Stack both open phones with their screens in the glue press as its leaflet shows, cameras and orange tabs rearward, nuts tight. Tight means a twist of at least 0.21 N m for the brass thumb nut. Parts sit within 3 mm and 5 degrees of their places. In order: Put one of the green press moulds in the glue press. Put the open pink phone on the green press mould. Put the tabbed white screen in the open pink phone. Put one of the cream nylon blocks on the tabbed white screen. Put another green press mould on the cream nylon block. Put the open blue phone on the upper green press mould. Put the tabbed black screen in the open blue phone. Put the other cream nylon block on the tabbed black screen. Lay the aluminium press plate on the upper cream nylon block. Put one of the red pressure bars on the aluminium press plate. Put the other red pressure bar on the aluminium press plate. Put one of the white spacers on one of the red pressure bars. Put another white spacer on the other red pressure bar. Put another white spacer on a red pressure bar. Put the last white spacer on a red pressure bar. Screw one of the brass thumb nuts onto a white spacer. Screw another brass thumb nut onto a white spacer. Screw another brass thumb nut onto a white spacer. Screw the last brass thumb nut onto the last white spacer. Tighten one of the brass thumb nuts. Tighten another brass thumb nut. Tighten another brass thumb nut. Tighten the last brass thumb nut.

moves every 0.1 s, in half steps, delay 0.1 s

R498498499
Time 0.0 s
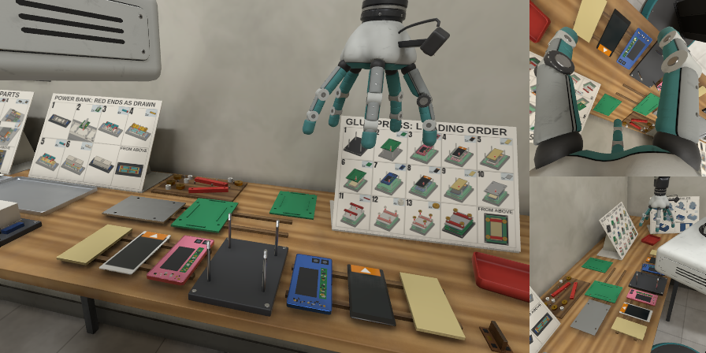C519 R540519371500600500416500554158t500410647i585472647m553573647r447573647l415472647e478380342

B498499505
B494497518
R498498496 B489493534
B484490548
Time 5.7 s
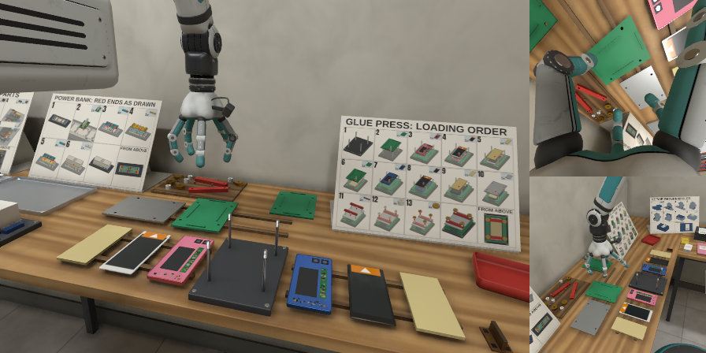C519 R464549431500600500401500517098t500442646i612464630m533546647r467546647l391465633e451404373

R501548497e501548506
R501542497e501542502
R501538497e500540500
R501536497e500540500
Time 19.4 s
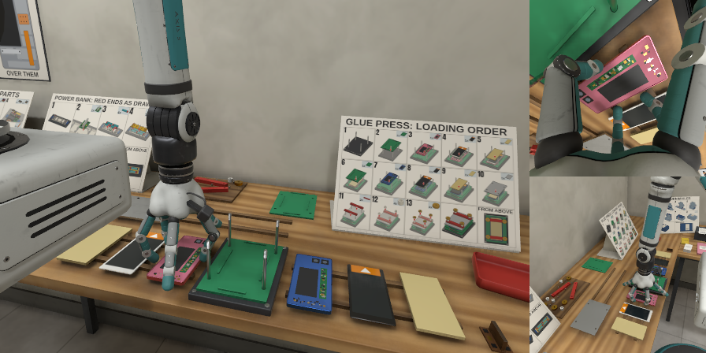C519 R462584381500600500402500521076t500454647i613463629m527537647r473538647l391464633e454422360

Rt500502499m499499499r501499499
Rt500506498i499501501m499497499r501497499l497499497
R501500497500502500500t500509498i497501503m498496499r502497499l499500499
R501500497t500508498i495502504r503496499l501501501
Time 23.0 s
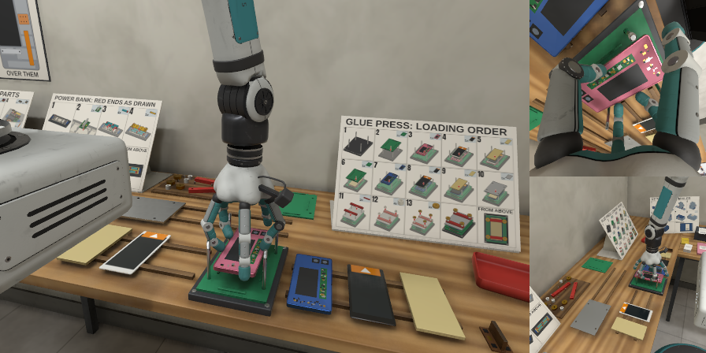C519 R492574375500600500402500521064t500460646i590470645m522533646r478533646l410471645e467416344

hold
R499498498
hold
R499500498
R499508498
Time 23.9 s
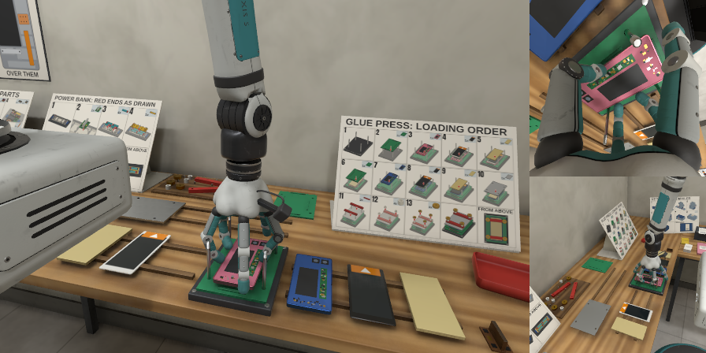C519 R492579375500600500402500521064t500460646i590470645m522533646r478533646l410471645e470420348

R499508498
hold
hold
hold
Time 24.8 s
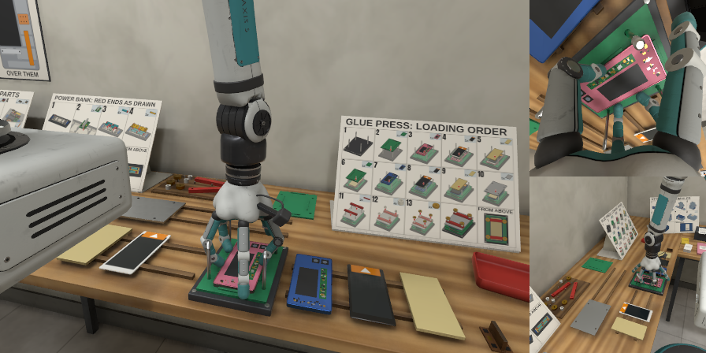C519 R492581375500600500402500521067t500459646i601467638m524534646r476534646l398467638e471421349

Rt500494501i509497492m502503501r498503501l491497492
Rt500495500m501501500r499501500
Rt500498500
Rt500501500l496499496
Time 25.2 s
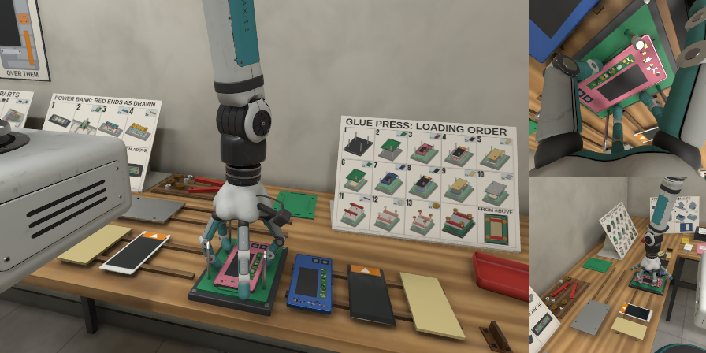C519 R492581375500600500402500521078t500452647i611464630m527538647r473538647l390464632e471422350

Ri501500500l496499496
Rt500502500
hold
hold
R499476498t500498500m502502500r498502500
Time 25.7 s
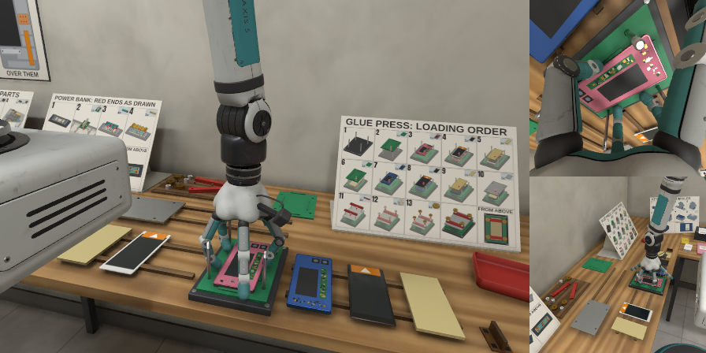C519 R492581375500600500402500521077t500453647i613463629m527537647r473537647l390465632e471422349

R495452498
R476434502
R455426510t500499500
R427434516r500501500
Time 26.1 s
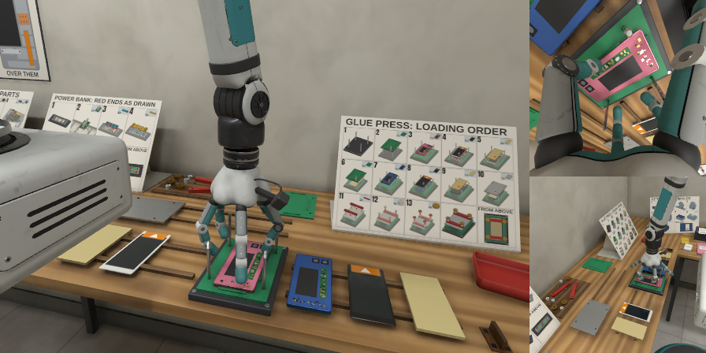C519 R490572375500600501402500521081t500452647i613464629m529539647r471539647l390465632e465415344

R403454520
R393474522499500503500
R389490524
R392504524
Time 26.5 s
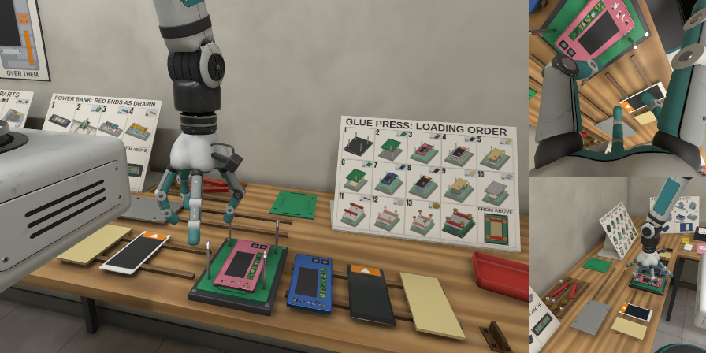C519 R470561379501600500402501521082t500451647i613464629m529539647r471540647l390465632e450408337

R398514523
R410530519
R422546517
R442558512
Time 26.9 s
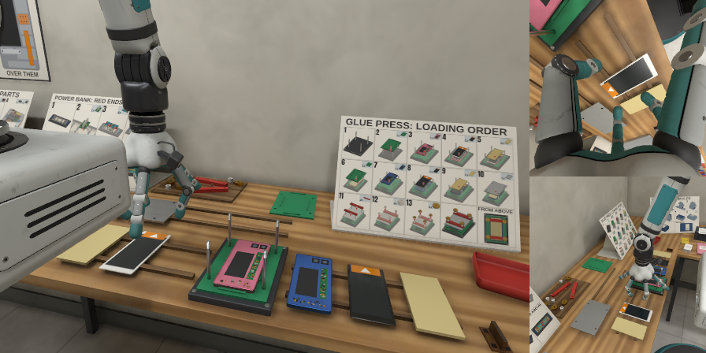C519 R448564385501600500402501521082t500451647i613464629m529539647r471540647l390465632e441409343

R461564508
R481558504
R493544499
R499524498
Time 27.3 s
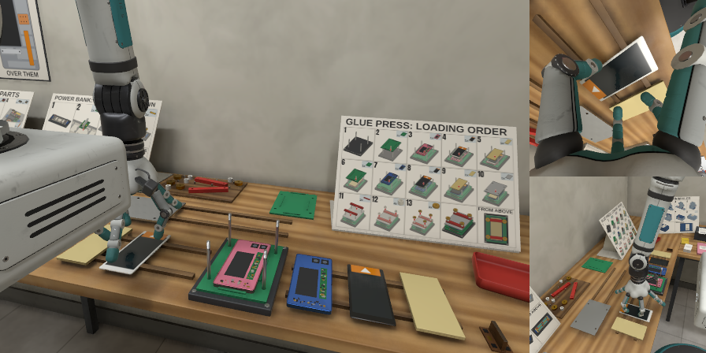C519 R438577387500600500402500521082t500451647i613464629m529539647r471540647l390465632e437417357

hold
hold
hold
R501508497
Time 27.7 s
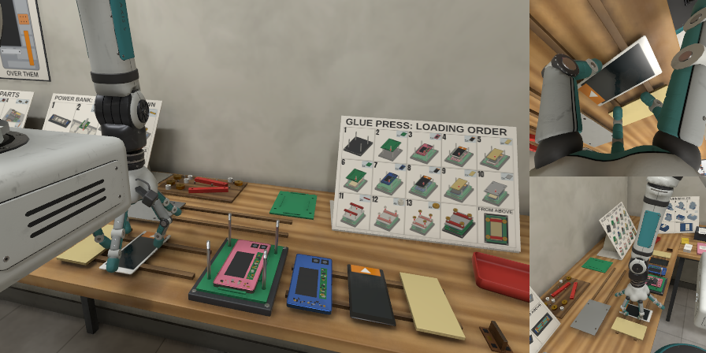C519 R438581387500600500402500521082t500451647i613464629m529539647r471540647l390465632e437420360

R501518497500502500500
R501520497
R499516498
hold
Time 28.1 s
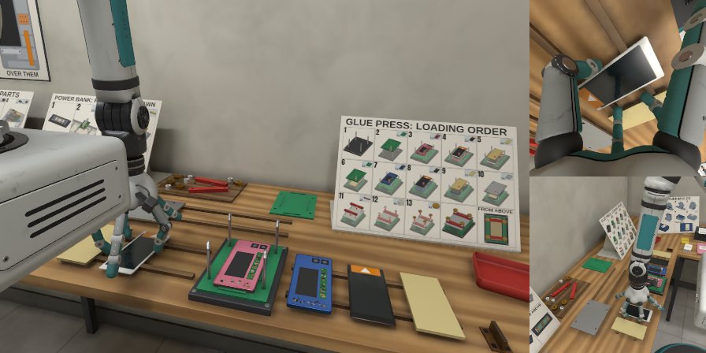C519 R437584387500600500402500522082t500451647i613464629m529539647r471540647l390465632e437422363

R501500497
Rt500502500m499499500r501498500l497499497
Rt500506500m497496500r503496500
Rt500509500m495493500r505493500
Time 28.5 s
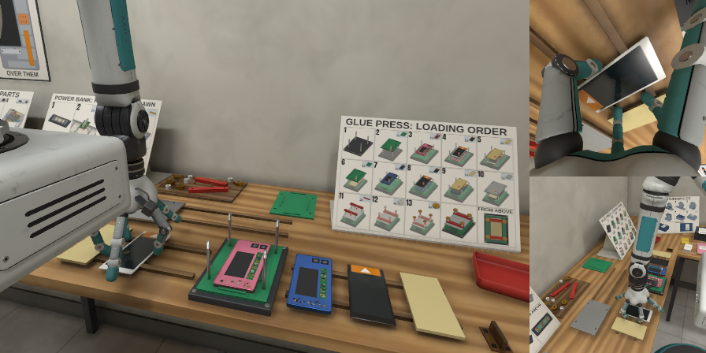C519 R437585387500600500402500522081t500451647i613464629m529539647r471540647l390465632e437423364

Rt500510500m493491500r506491500
Rt500511500m493491500r507491500
Rt500502499m499499499r500499499
Rt500507498i499500501m497495498r503495498l498499498
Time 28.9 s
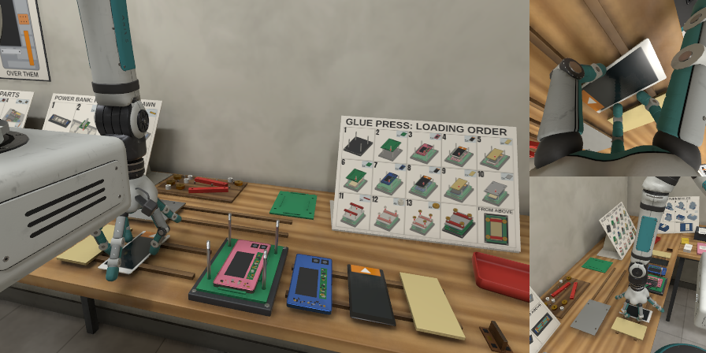C519 R437585387500600500402500522064t500461647i613464629m523533647r477533647l391465632e437423364

Rt500507497i496501504m496494497r504494497l501500501
Rt500508498i493502506m495493498r505493498l504501503
Ri493502506m495492498r505492498l506502504
R503498498i494502505l506502505
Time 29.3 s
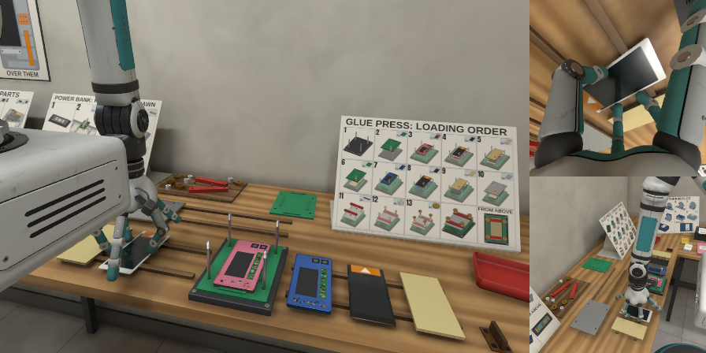C519 R437585387500600500402500522061t500463646i609464633m523532647r477533646l392465634e437423364

R502494499i494502505l506502504
R501490497t500509497i494502504l506502504
R501482497
R501478497l506502503
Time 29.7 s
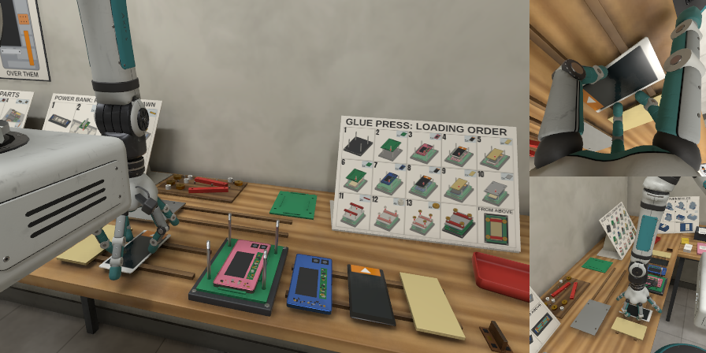C519 R437584387500600500402500522060t500463647i602467639m522531647r478532647l400468640e437422363

R501484497i496501503l506502503
Ri494502503l506502503
Ri496501502l506502503
Ri499500500
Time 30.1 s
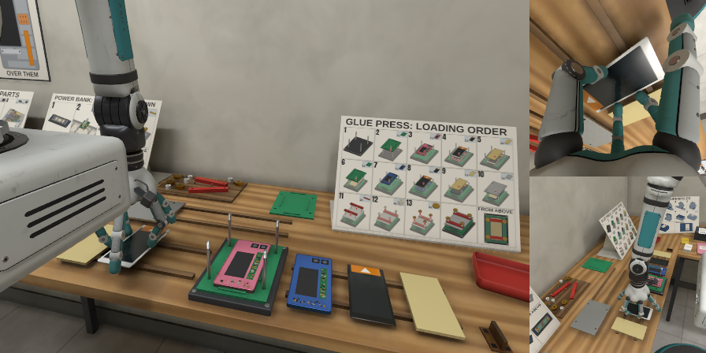C519 R437581387500600500402500522060t500463647i597468642m522532647r478532647l407470643e437420361

R503494498i497501501
R503474498
R505450497
R517426493i497501502
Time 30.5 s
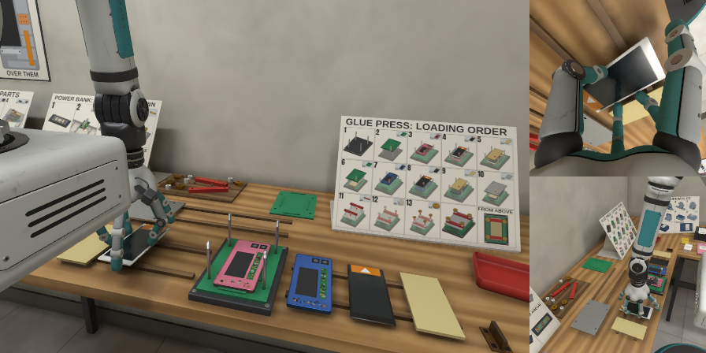C519 R437579387500600500402500521060t500463647i592470644m522532647r478532647l411471645e437418358

R532410491
R554414486
R575428483
R591450478
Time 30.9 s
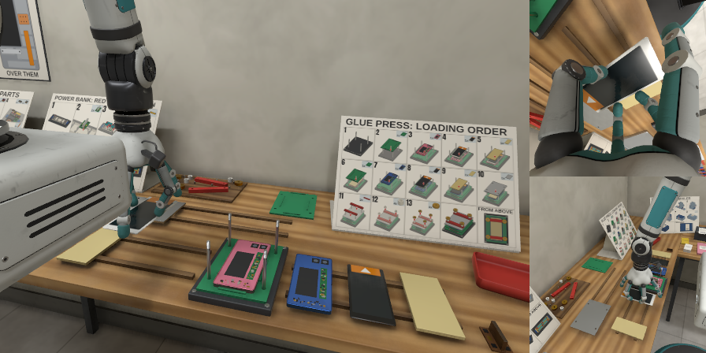C519 R444561385500600501402499521060t500463647i590471645m522532647r478532647l411471645e439407339

R602468477
R608486476
R610496475
R610500475
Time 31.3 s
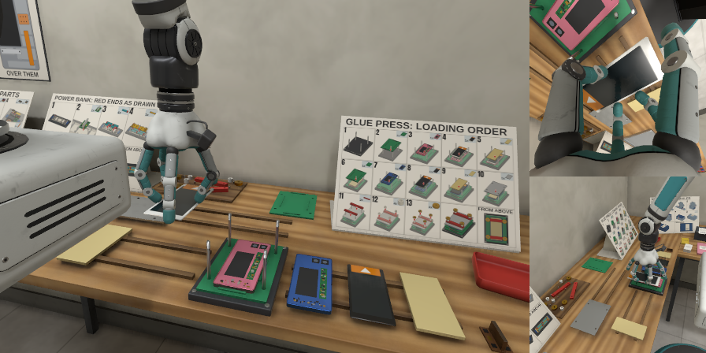C519 R466553380499600501402499521060t500463647i589471646m522532647r478532647l411471645e445405330

R606504477
R585532479
R561560486
R535576494
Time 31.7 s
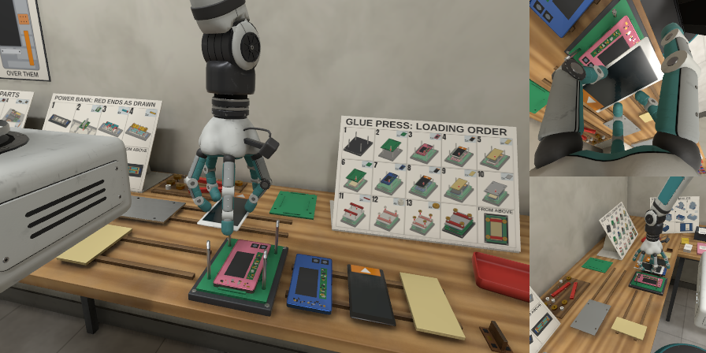C519 R487556375499600500402499521060t500463647i589471646m522532647r478532647l411471645e455407332

R516578496501498497500
R505566497
R501548497
R499524498
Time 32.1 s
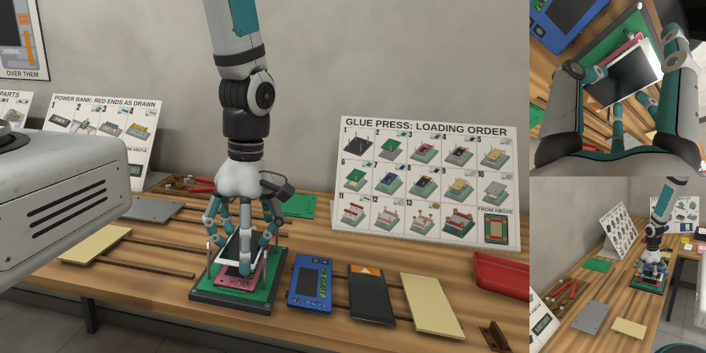C519 R492572375499600500402499520060t500463647i589471646m522532647r478532647l411471645e467416343

R499506498
hold
hold
R499508498500502500500
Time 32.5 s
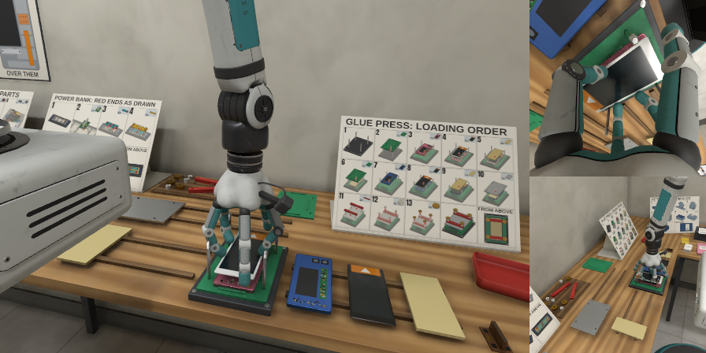C519 R492575375500600500402500521060t500463647i589471646m522532647r478532647l411471645e469418346

R499516498
R502518499
R502514499
R499510498
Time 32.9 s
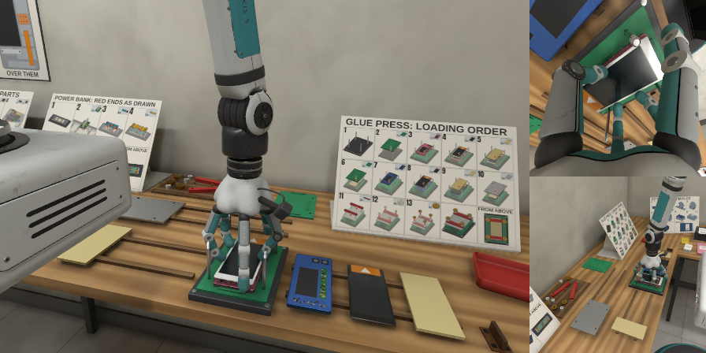C519 R492578375500600500402500521060t500463647i589471646m522532647r478532647l411471645e470420348

R499508498t500509497i501500499
Rt500505498i507498496m497496498r503496498l494498497
Rt500499499i516495490m501501499r499500499l485495491
Rt500494500i517494489m503504500r497504500l484495490
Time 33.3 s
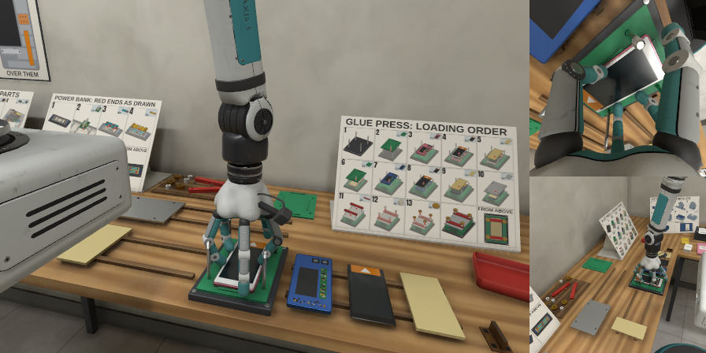C519 R492580375500600500402500521060t500463647i591470645m522531647r478531647l410471645e471421349

Rt500493500i515495489m504504500r496504500l487496491
Rt500493501i511497491m504505501r496505501l489496492
Rm503504501l492497494
Rt500499500m501501500l495498495
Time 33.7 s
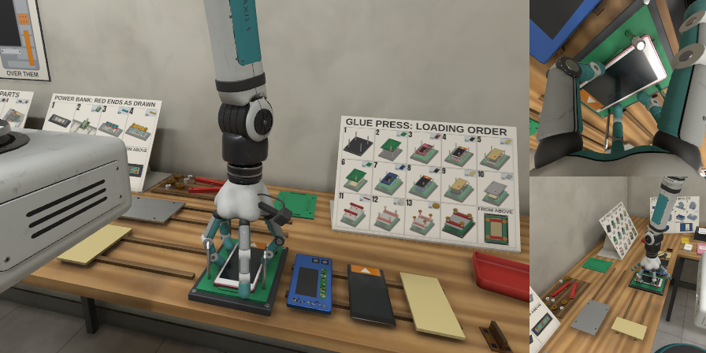C519 R492580375500600500402500521071t500456646i609464632m525535646r475535646l393465634e471421349

Rt500501500r500499500
Rr501499500l499500499
Rl498499498
Rl498499498
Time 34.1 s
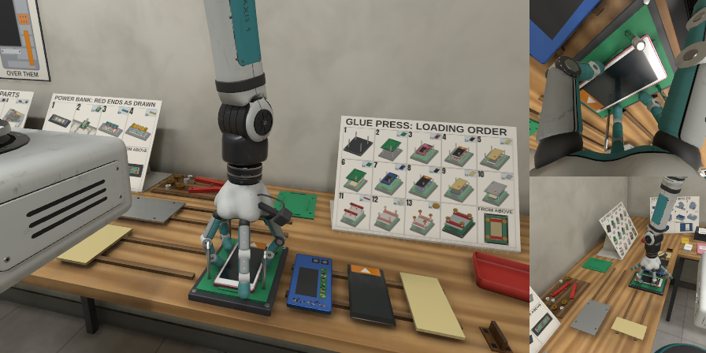C519 R492580375500600500402500521072t500456647i613464629m526536646r474536647l390464632e471421349

Rl496499496
R499494498t500498500m501501500r499501500
R497474499t500496500m502503500r498503500
R490452499
R465434504
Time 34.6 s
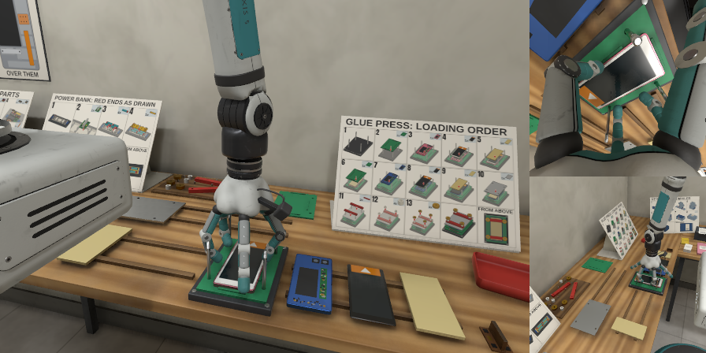C519 R492577375500600500402500521076t500454647i613464629m527537646r473537647l390464632e470420348

R436426513r499501500
R408440520
R389460524
R381476526
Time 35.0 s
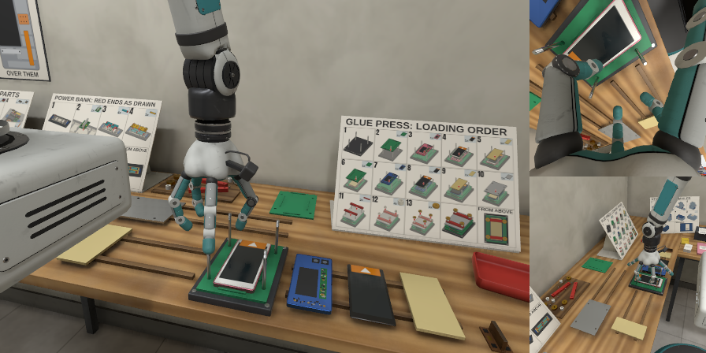C519 R476563378501600500402501521079t500452647i613464629m528539646r472538647l390464631e455410339

R379488525
R379496525
R379500525
R381504526
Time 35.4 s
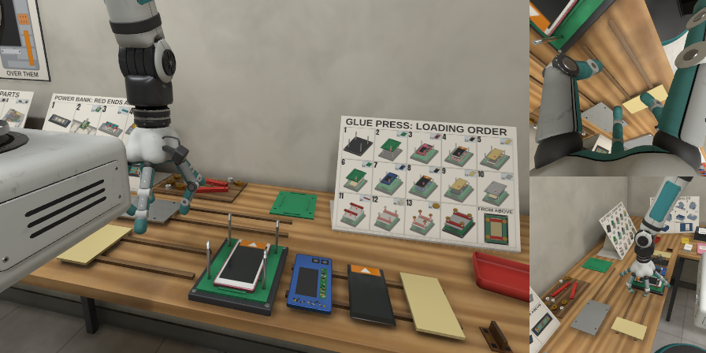C519 R449560384501600500402501521079t500452647i613464629m528539646r472539647l390464631e442407338

R385510524
R393524522
R406538521
R428554515
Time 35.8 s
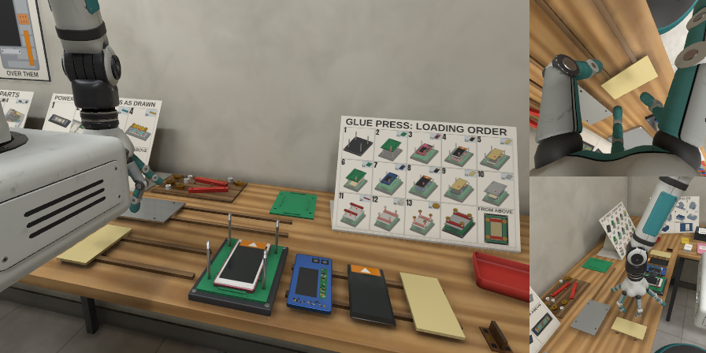C519 R424564390501600500402501521079t500452647i613464629m528539646r472539647l390464631e431409344

R449566511
R471562505
R489548501
R499526498
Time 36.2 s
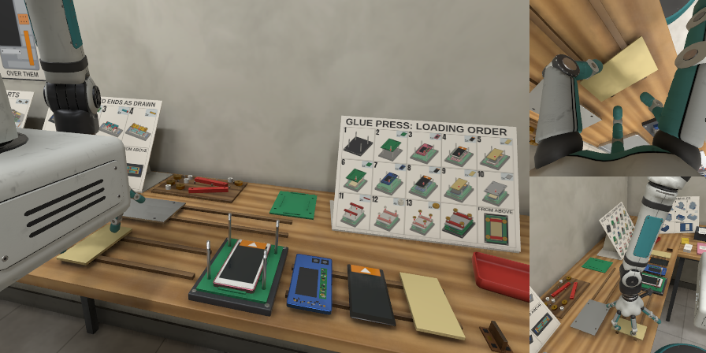C519 R414577392500600500402501521079t500452647i613464629m528539646r472539647l390464631e423418357

R501508497
hold
hold
R502508499
